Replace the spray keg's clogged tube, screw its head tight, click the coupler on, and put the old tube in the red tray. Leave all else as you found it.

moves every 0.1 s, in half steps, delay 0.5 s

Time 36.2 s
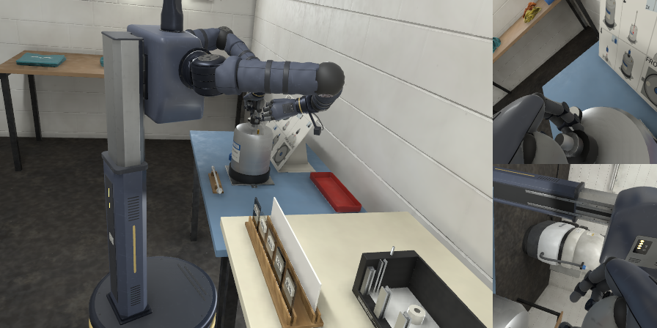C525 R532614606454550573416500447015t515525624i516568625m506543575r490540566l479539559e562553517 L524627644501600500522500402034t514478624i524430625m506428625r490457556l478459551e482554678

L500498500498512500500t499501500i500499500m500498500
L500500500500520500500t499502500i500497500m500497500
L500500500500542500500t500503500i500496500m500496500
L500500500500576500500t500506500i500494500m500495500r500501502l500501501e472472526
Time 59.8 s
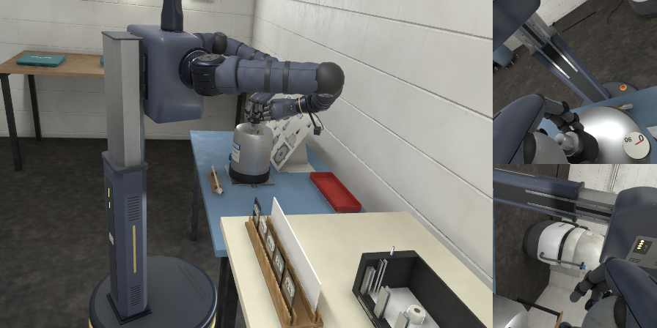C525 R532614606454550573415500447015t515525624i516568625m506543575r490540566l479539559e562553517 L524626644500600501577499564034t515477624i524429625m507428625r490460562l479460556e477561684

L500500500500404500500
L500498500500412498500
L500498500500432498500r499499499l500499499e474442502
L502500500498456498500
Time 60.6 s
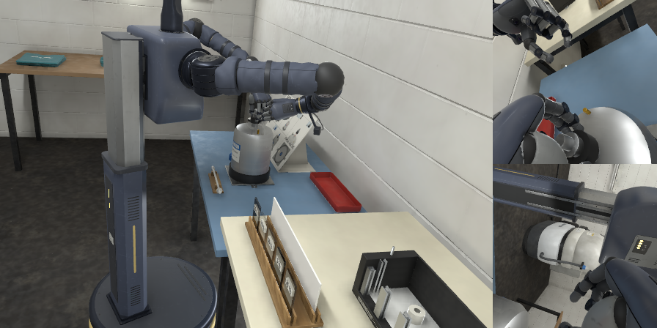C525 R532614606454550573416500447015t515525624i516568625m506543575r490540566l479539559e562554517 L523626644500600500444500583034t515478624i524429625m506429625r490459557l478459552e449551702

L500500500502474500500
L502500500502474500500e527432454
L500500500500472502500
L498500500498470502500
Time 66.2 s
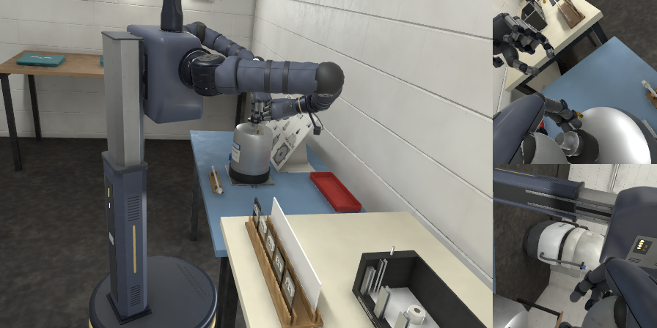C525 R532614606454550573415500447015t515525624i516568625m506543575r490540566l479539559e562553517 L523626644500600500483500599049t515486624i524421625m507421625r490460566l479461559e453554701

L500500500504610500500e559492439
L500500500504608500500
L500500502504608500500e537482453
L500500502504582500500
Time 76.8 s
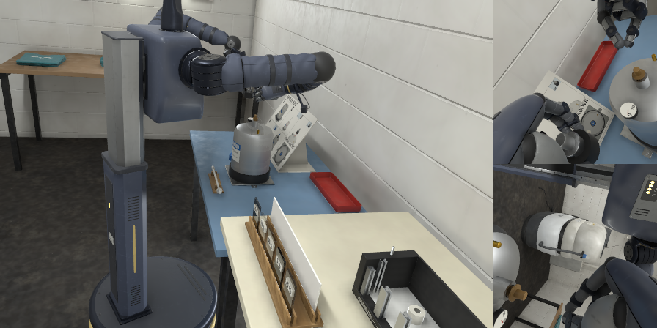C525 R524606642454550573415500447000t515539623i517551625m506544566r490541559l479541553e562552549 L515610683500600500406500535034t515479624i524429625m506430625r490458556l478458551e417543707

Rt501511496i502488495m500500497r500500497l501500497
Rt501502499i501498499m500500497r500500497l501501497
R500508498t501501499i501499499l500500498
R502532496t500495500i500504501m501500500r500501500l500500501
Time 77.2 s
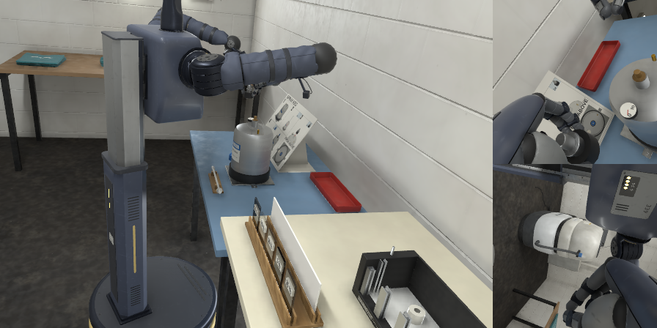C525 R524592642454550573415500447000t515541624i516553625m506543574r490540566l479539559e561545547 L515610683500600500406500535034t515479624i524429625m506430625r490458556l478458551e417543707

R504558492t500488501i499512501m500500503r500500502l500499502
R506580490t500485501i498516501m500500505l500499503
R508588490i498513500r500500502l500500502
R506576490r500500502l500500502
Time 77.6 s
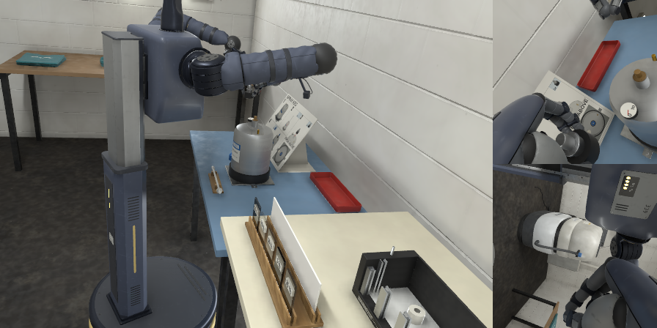C525 R524592642454550573415500447000t515541624i517552625m506544570r490540562l479540555e561545547 L515610683500600500406500535034t515479624i524429625m506430625r490458556l478458551e417543707

R502554492r500500502e500520506
R502526496e500508502
Rr500500501e500502502
hold
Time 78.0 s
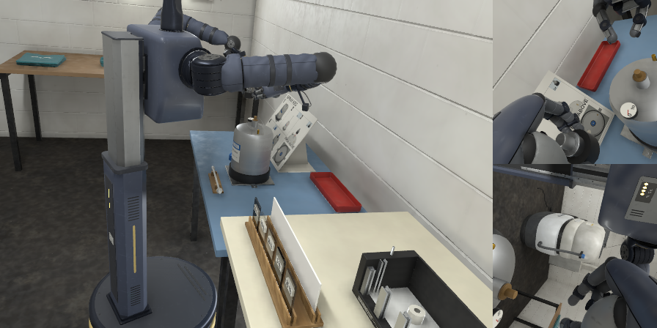C525 R525606641454550573415500447011t515528625i516565626m506543574r490540563l479539558e562551547 L515610683500600500406500535034t515479624i524429625m506430625r490458556l478458551e417543707

hold
hold
R496512504
R494526508
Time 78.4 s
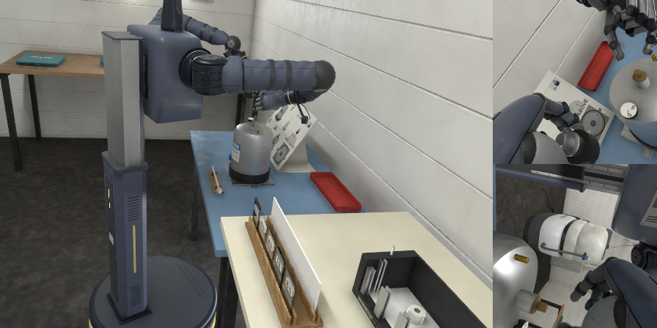C525 R526615639454550573415500447017t515525624i515569626m506544575r490540565l479539559e563558548 L515610683500600500406500535034t515479624i524429625m506430625r490458556l478458551e417543707

R494532508
R494530508
R494528508
R494522506
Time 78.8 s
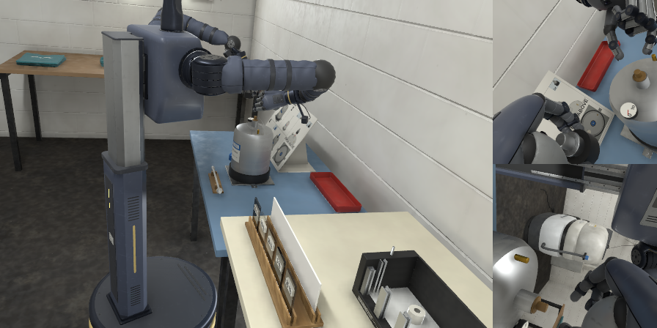C525 R526616639454550573415500447017t515525625i515569626m506544575r490540566l479539559e563557548 L515610683500600500406500535034t515479624i524429625m506430625r490458556l478458551e417543707

R496514502
hold
R500500500
hold
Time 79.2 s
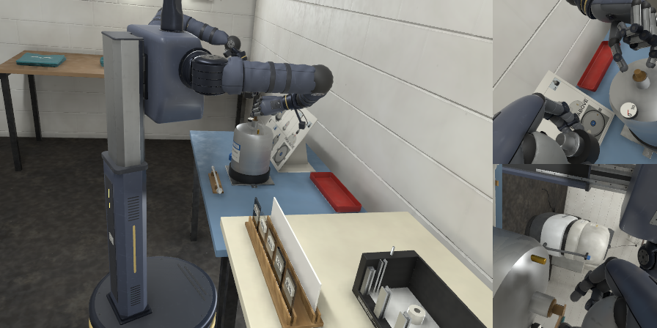C525 R525622641454550573415500447017t515525625i515569626m506544575r490540566l479539559e562561551 L515610683500600500406500535034t515479624i524429625m506430625r490458556l478458551e417543707

Rt500505500i500495500
R500498500i500494500
R502498500t500505500i500493500
Rt500505500i501493500
Rt500504500i501494500
Rt500505500i501493500
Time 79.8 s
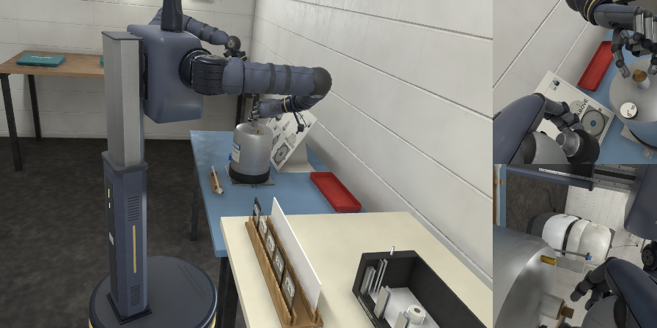C525 R524625642454550573415500447017t515525625i515569626m506544575r490540566l479539559e562564552 L515610683500600500406500535034t515479624i524429625m506430625r490458556l478458551e417543707

Rt500505500i501493500
Rt500503500i500498499
Rt500506498i501491497m500500499r500500499
Rt501513495i502484493m500500497r500500497l501501498
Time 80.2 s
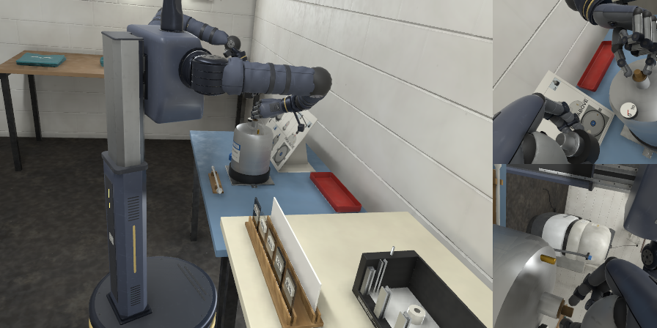C525 R524625642454550573415500447008t515530625i515563626m506544574r490540566l479539559e562563552 L515610683500600500406500535034t515479624i524429625m506430625r490458556l478458551e417543707

Rt502519492i504481491 Lt501477494i498512497
Rm500500497r500500497l501500497
Ri501482492m500500497r500500497l500500498
Rt498518494i495480491m500500497r500500497l500500498
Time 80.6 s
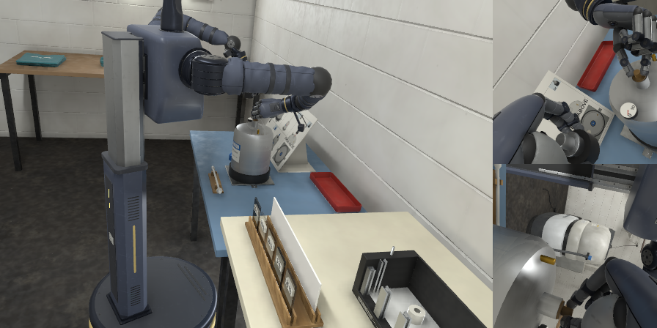C525 R524625642454550573415500447002t515534625i516558627m506544574r490540566l479539559e562563552 L515610683500600500406500535034t515479624i524429625m506430625r490458556l478458551e417543707

Rt499518494m500500497r500500497l500500498
hold
Rt502517494i499481492m500500497r500501497l500501498
R500500500500500500500
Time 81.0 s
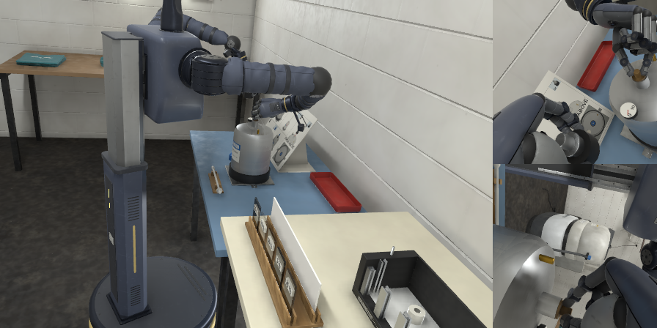C525 R524624642453549573415499447000t518534624i524556626m506544571r490540563l479540557e562563552 L515610683500600500406500535034t515478624i524429625m506429625r490458556l478458551e417543707

Rm500500497l500501498
hold
Rt502518494m500501498r499501499l500501498
Rt502515495l500501499
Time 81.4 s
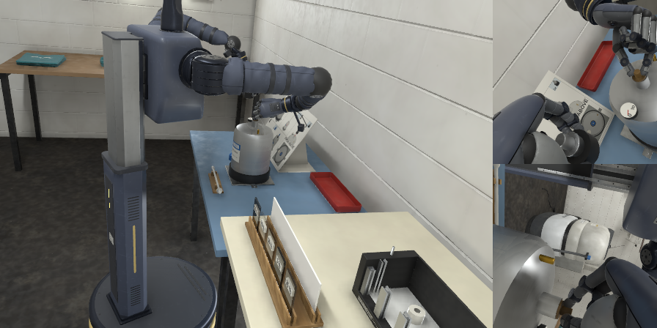C525 R524624642453549573415499447000t516535624i521556626m506544568r490540559l479539554e562563552 L515610683500600500406500535034t515478624i524429625m506429625r490458556l478458551e417543707

Rt501506498i499493497r500501500
Rt500499500i500501500m500499501r501499501l500499501
Rt500498500i500502500
Rt500497500i501503500
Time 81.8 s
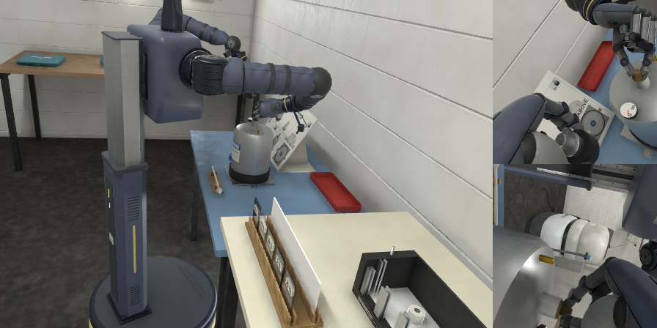C525 R524624642453549573415499447000t517535624i521556626m506544564r490541557l478541552e562564552 L515610683500600500406500535034t515478624i524429625m506429625r490458556l478458551e417543707

Rt500496500i501503500
Rt499494500i498508500m500500504r500499502l501499502
Rt499498500i497506500m500500506l501498503
Ri496503499m500500506r499501505l501499505
Rm500500505r499500504
Ri497500499m500500504r500499503l500500502
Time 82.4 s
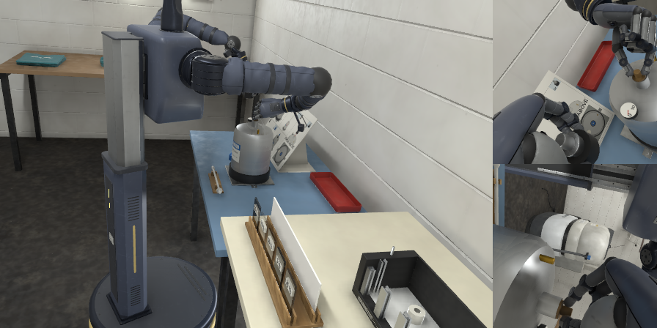C525 R524624642453549573415499447003t517533624i521558626m506544564r491541558l478541552e562564552 L515610683500600500406500535034t515478624i524429625m506429625r490458556l478458551e417543707

Ri498500500r500500502l500500502
Rr500500502
Rt499500500l500500502
Rr500500502
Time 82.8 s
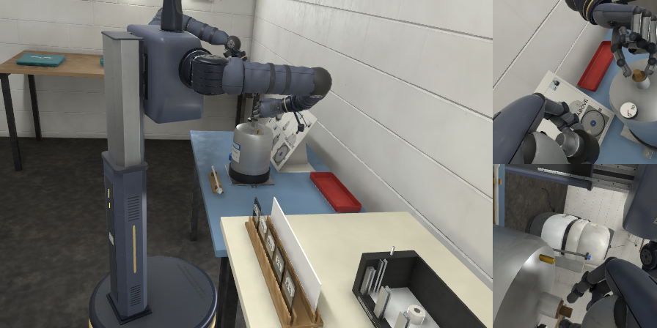C525 R524624642453549573415499447010t516529624i518565626m506543570r491540560l479539555e562563552 L515610683500600500406500535034t515478624i524429625m506429625r490458556l478458551e417543707

Rt500502500i500497500m500500501
R500500498t500505500i500495500
R502500498500500498500i500494500
R502500498t500504500i501494500
Rt500504500i501494500
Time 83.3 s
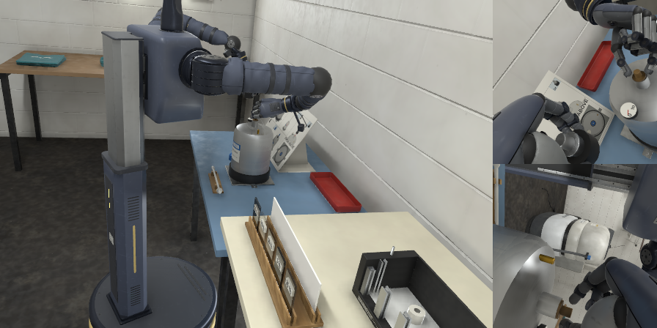C525 R524624642453549573415499447010t515529624i516565626m506543574r490540565l479539559e562563552 L515610683500600500406500535034t515478624i524429625m506429625r490458556l478458551e417543707

Rt500504500i501494500
Rt501505498i501494497m500500499r500500499
Rt501512496i502488495m500500497r500500497l501500498
Rt502518493i503482492
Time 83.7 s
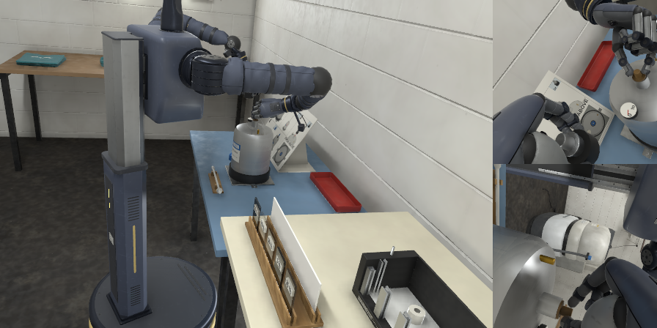C525 R524624642454550573415500447004t515533624i516560626m507543574r490540566l478539560e562563552 L515610683500600500406500535034t515478624i524429625m506429625r490458556l478458551e417543707

Rt502519493i503482492m500500497r500500497l501500497
Rt502520492i503480491m500500497r500500497
Rt502521492i503479491m500500497r500500497l501500497
Rm500500497r500500497
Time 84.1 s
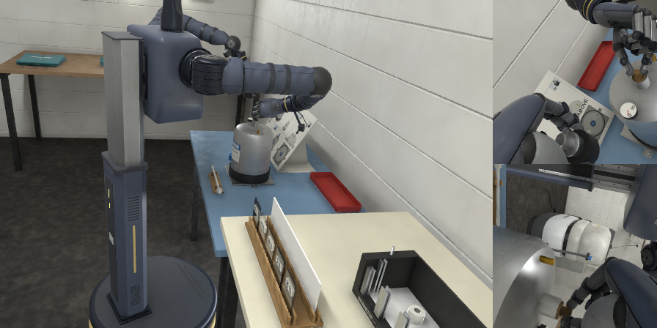C525 R524624642454550573415500447000t515534625i516557626m507543574r490540566l479539560e562563552 L515610683500600500406500535034t515478624i524429625m506429625r490458556l478458551e417543707

Rm500500497r500500497l500500498
Rt502519493i501481492m500500497r500501497l500500498
Rt501513496i500488495m500500497l500501498
R500500500t501510497i498490496m500500497
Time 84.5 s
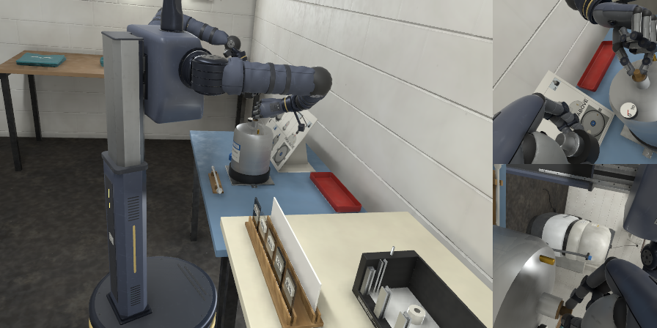C525 R524624642454550573415500447000t516536624i518556625m507543570r490540562l479539557e562563552 L515610683500600500406500535034t515478624i524429625m506429625r490458556l478458551e417543707

R498486502t501505498i496495498m500501498r499502499l500501499
R498464504i499496498m500501501r499502501l500501500
R498444504m500500503r500501502l500500502
R496432502t500504499i501496499m500500503
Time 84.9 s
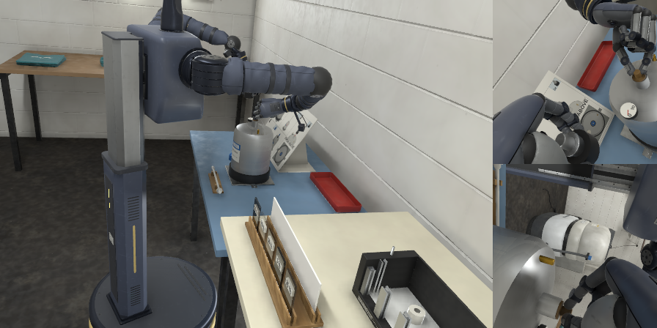C525 R524624642454550573415500447000t516537624i521554625m507543566r491540558l479539553e562563552 L515610683500600500406500535034t515478624i524429625m506429625r490458556l478458551e417543707

R498420500t500504499i501495499r500500501l500500501
R500414500t499500502i500500502m500500508r500498507l500499506e498452486
R500440500i500499501e496460496
R498476500t499502501e498484498
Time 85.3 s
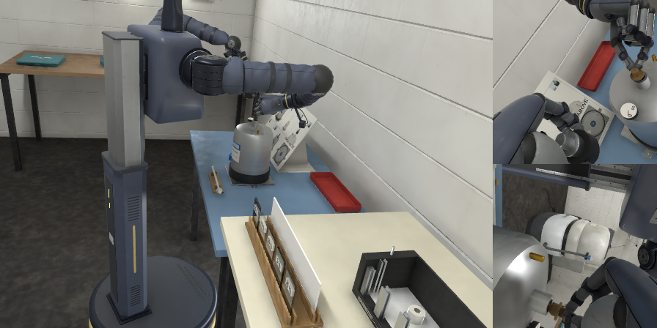C525 R525621642454550573415500447000t516539623i517552624m507544564r490542557l479540552e562561551 L515610683500600500406500535034t515478624i524429625m506429625r490458556l478458551e417543707

Rt500504499i501495498
Rt501514495i502488495m500500498r500501498l501500498
Rt500505499i500499500m500500497r500500497
Rr500501498
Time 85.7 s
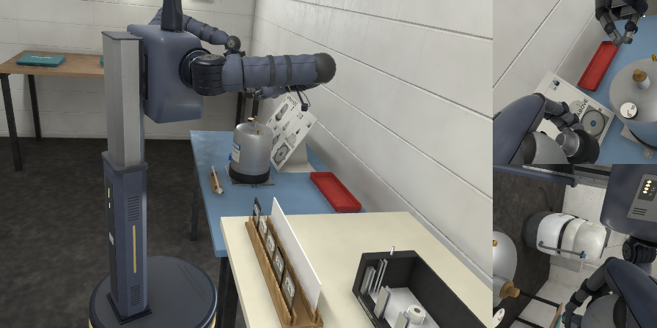C525 R524602642454550574415500447000t516539624i517553626m507544571r490540563l478539557e562552548 L515610683500600500406500535034t515478624i524429625m506429625r490458556l478458551e417543707

Rt500504499i499502500m500499500
Rt500506498i500498499m500500501r500500501l500500501
Rl500501500
Rt500503499i500502500l500500501
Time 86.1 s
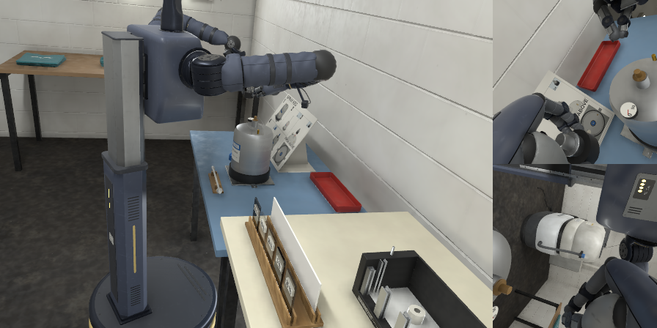C525 R524601642454550573415500447000t515539625i517548625m507544574r490540565l479539559e562550548 L515610683500600500406500535034t515478624i524429625m506429625r490458556l478458551e417543707

Rm500500501r500500501
hold
Rl500500501
Rm500500501
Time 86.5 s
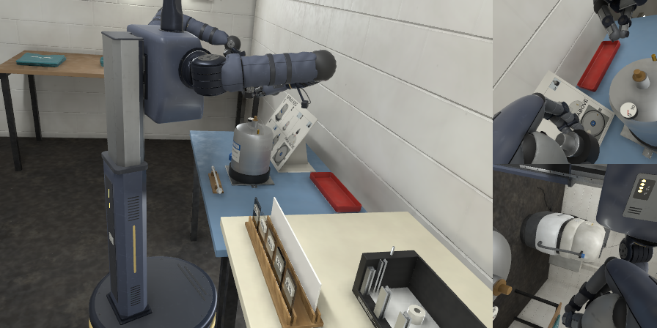C525 R524601642454550573415500447000t514539625i517549625m507544572r490540564l479539558e562550548 L515610683500600500406500535034t515478624i524429625m506429625r490458556l478458551e417543707

R500502500
R502516496t500499499i499506501
R504532494t500491500i498514502r500500501
R506546492t500487500i498519501
R506554490t500488500i498519501
R506548490t501493499i500509498
R504534492
R502518496t501500500i500500499
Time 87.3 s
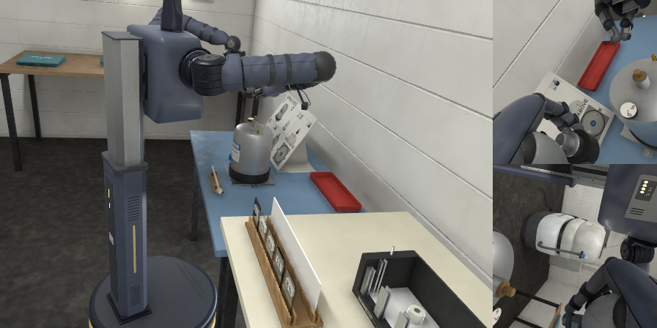C525 R524604642454550573415500447000t514537625i517551625m507544574r491540565l479539559e562551548 L515610683500600500406500535034t515478624i524429625m506429625r490458556l478458551e417543707

hold
hold
hold
R496512504
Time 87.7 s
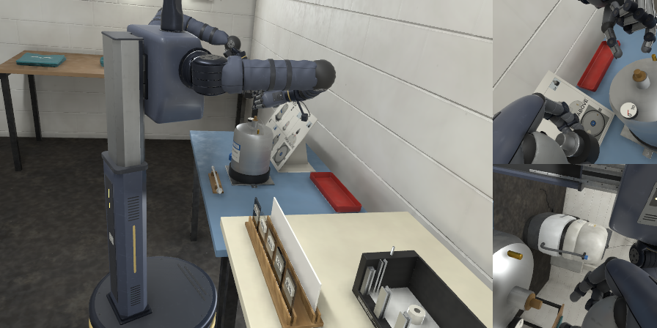C525 R526614640454550573415500447017t515525624i515569626m507544574r491540566l479539559e563557548 L515610683500600500406500535034t515478624i524429625m506429625r490458556l478458551e417543707

R494526506
R494532508
R496530508
R496528508e498508516
R494524506e496508514
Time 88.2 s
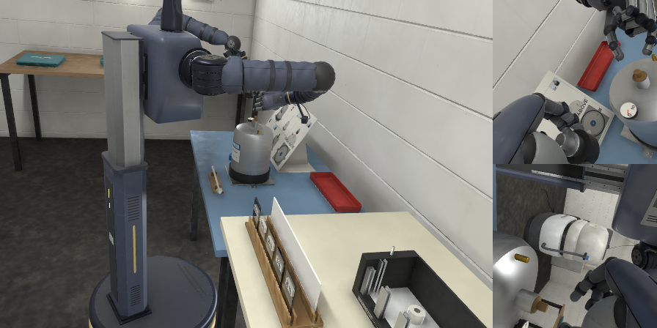C525 R526615640454550573415500447016t515525624i515569626m507544574r491540566l479539560e563558548 L515610683500600500406500535034t515478624i524429625m506429625r490458556l478458551e417543707

R498512504
hold
hold
R498500498
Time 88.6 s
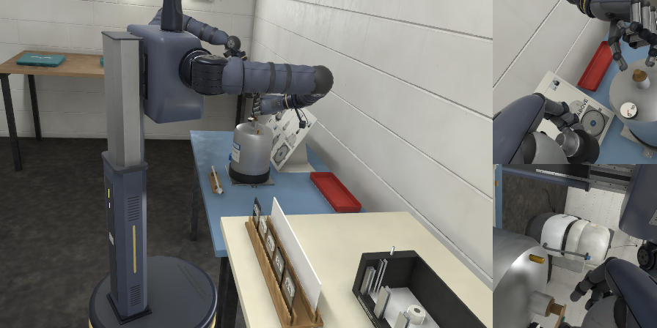C525 R525621641454550573415500447016t515525624i515569626m507544574r491540566l479539560e562562550 L515610683500600500406500535034t515478624i524429625m506429625r490458556l478458551e417543707

Rt500504500i500496500
R500498498t500505500i500495500
Rt500505500i500495500
Rt500505500i500495500
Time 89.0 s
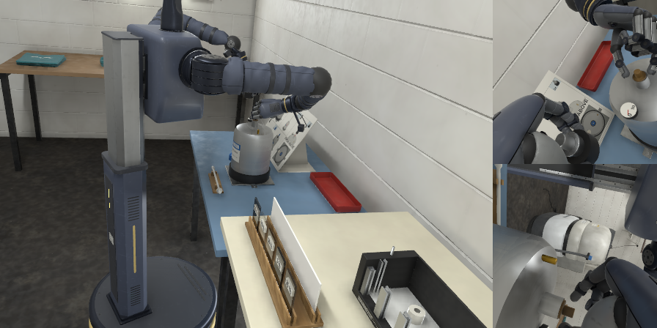C525 R524625642454550573415500447016t515525624i515569626m507544574r491540566l479539560e562564552 L515610683500600500406500535034t515478624i524429625m506429625r490458556l478458551e417543707

R500500498i500495500
Rt500504500i501495500
Rt500504500i501495500
Rt500505500i501495500
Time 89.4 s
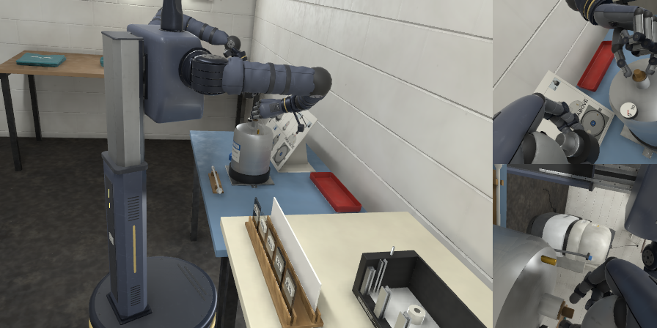C525 R524625642454550573415500447012t515528624i515566626m507544574r491540566l479539560e562563552 L515610683500600500406500535034t515478624i524429625m506429625r490458556l478458551e417543707

Rt499500500i500494500
Rt500506498i501493498r500500499
Rt501515495i502486494m500500497r500500497l500500498
Rt503524491i504480490l501500497
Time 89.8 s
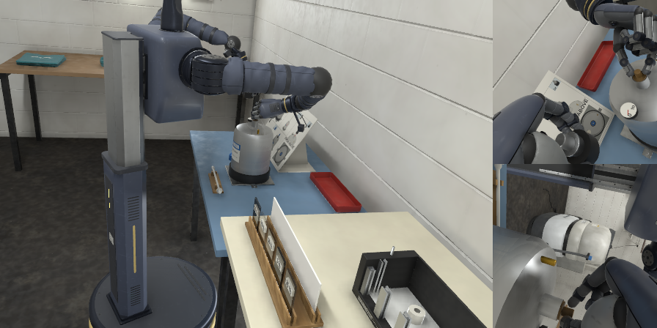C525 R524625642454550573415500447003t515534625i516559626m507544574r491540566l479539560e562563552 L515610683500600500406500535034t515478624i524429625m506429625r490458556l478458551e417543707

Rm500500497r500500497
Rt502523491i504479491m500500497r499500497l501501497
Rt502516494i503486494m500500497
Rt501511497i502491497m500500497r500500497l500500498
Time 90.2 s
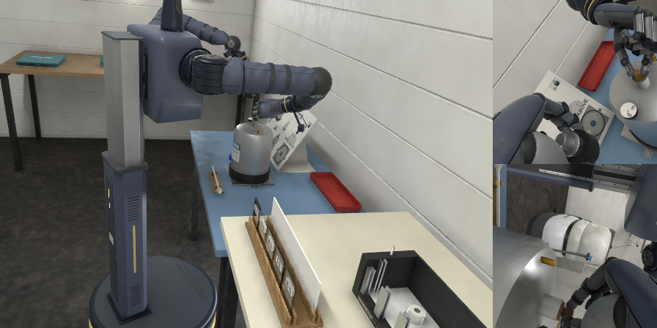C525 R524625642454550573415500447001t515534625i516556626m507544574r491540566l479539559e562563552 L515610683500600500406500535034t515478624i524429625m506429625r490458556l478458551e417543707

R498496500m500500497r500501497l500500498
R498480500m500500497l500500498
R500462500m500500497r500501497l500501498
R500442500t501513495i501487495m500500497l500501498
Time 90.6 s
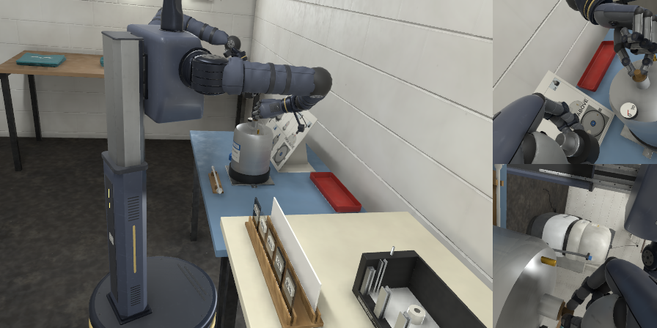C525 R524625642454550573415500447000t515536624i516555625m507544570r490540561l479540556e562563552 L515610683500600500406500535034t515478624i524429625m506429625r490458556l478458551e417543707

R498430500t501510496i501489496m500501498r500501498
R498420502m500501498l500501499
R498414502r499502499e496448490
R500410502
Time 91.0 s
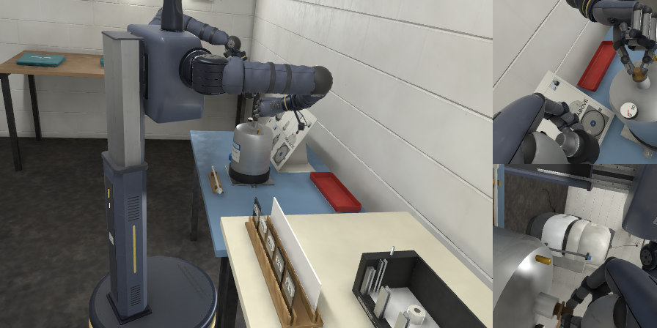C525 R524622642454550573415500447000t516536625i517556626m507544566r490541558l479540553e562562551 L515610683500600500406500535034t515478624i524429625m506429625r490458556l478458551e417543707

R500410500
R498410500
R498410500
R500410502e488452496
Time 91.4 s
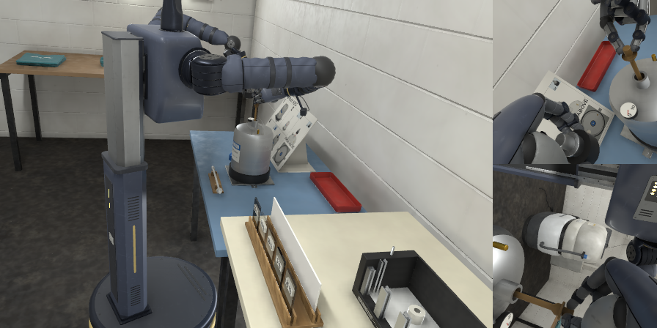C525 R524606642454550573415500447000t516536624i516556626m507545563r490542556l478541551e562555549 L515610683500600500406500535034t515478624i524429625m506429625r490458556l478458551e417543707

R500412498500498500500e488454496
R498422480498490498500
R499438460498480498500
R503468442496472498500t501511497i502488496
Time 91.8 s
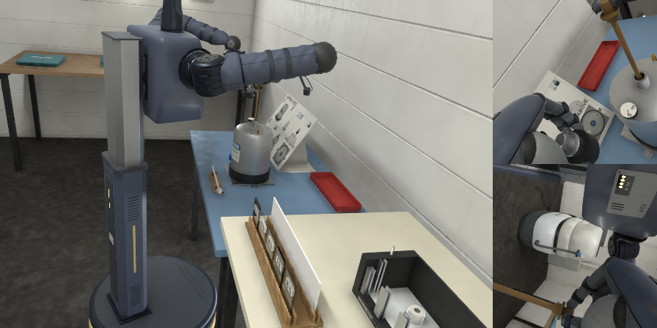C525 R524586642454550573415500447000t516536624i516556626m507545563r490543556l478542551e561544546 L515610683500600500406500535034t515478624i524429625m506429625r490458556l478458551e417543707

R503496428494464496500t501513496i502486495
R503510426494462494500t501516495i502484494
R503514430494462494500t502518494i503483493e500498494
R505514434496462494500t502520492i504481491e500500498
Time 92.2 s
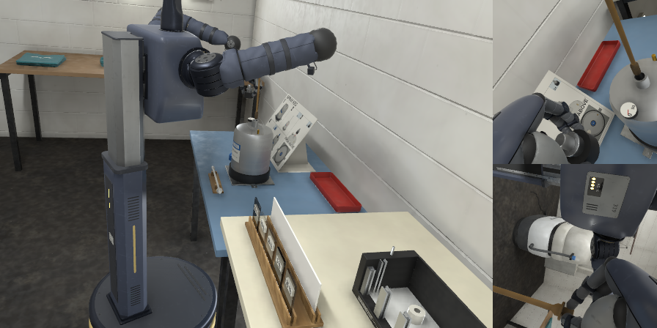C525 R523570641452551571417500444000t516536624i516556626m507545563r490543556l478542551e559534545 L515610683500600500406500535034t515478624i524429625m506429625r490458556l478458551e417543707

R507514438496462494500t502522491i504479490
R509516442496462494500
R513518448496462494500t502517493
R513518458496466494500t500498502i499503502m499499512r500497510l501497509e498498510
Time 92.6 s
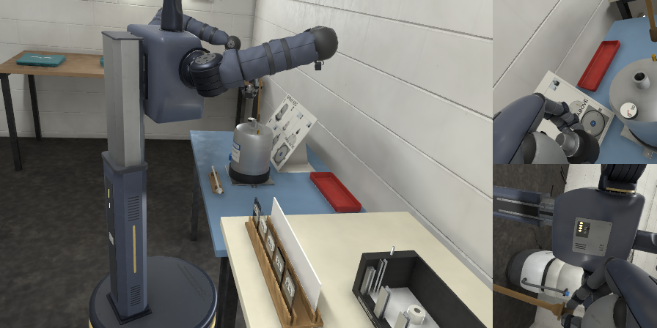C525 R523566625438555556433500426000t515536624i516556626m507545562r490543556l478542551e558533542 L515610683500600500406500535034t515478624i524429625m506429625r490458556l478458551e417543707

R508510478498480496500t500500502i499501502
R500504494t500502501
Rt501506498i501494498m500500502l500500501
Rt502516494i503485494m500500497r500501498l500501498
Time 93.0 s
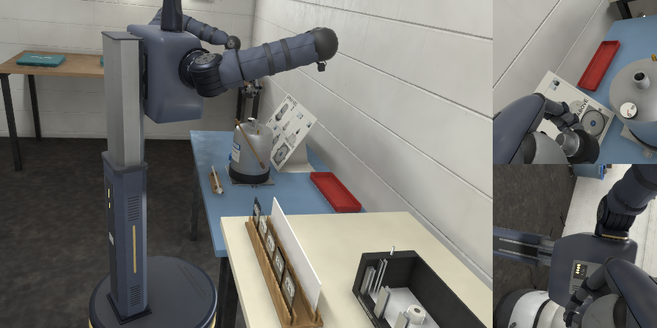C525 R525570609427560533460501408000t515541623i517550624m507545562r490543556l478542551e559534541 L515610683500600500406500535034t515478624i524429625m506429625r490458556l478458551e417543707

Rt501513495i502487495r500500497l501500497
Rt500505499i500496499m500500497l501501497
Rt500504499m500500497r500500497
Rm501500497r500500497l500500498
